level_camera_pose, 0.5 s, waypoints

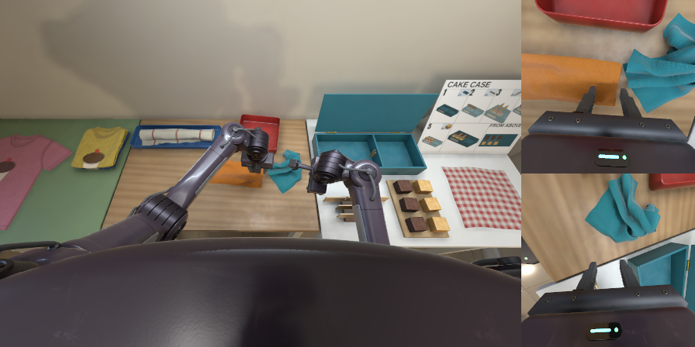R 179 644 311, 0 96 27, 19 -27 94, 42. L -11 699 386, -1 99 11, 99 2 -11, 44. Base. Head 0 62. Camera 756, 0 88 47, 100 0 0
R545661328500596527519473594042 L497675346499599511599502489044 B500500500 E500500

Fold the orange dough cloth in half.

L498686347496600501599504488044
